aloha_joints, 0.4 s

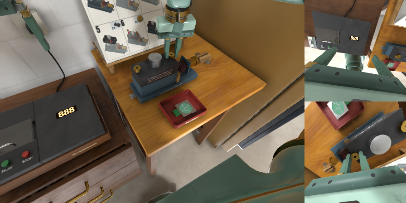R joints 124 51 -111 97 133 -100 92, 539 -291 138, 1 0 -100, 30 95 0, 24. L joints 121 23 -86 78 151 -130 105, 557 114 265, 0 0 -100, 0 -100 0, 110. Torso joints 229. Base. Camera 180 -33 452, 52 -26 -81, -45 -89 0
[2.107, 0.395, -1.506, 1.368, 2.642, -2.271, 1.833, 1.00, 2.158, 0.886, -1.945, 1.694, 2.316, -1.746, 1.598, 0.22, 0.229, 0.000, 0.000, 0.000]

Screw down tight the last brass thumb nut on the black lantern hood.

[2.103, 0.395, -1.504, 1.367, 2.639, -2.271, 1.832, 1.00, 2.284, 0.844, -2.136, 1.692, 2.353, -1.612, 2.399, 0.00, 0.230, 0.000, 0.000, 0.000]
